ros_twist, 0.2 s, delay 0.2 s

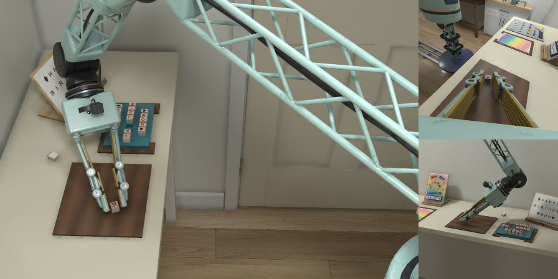R 632 -397 34, -28 71 -64, 93 38 1, 27. Base. Camera 406 424 1035, 1 -71 -70, -100 -2 1

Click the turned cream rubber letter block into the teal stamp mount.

twist: {linear: {x: -0.002, y: 0.006, z: 0.004}, angular: {x: -0.67, y: -0.29, z: 0.00}}
gripper: {position: 0.027}
cmd_vel: {linear: {x: 0.000, y: 0.000}, angular: {z: 0.00}}
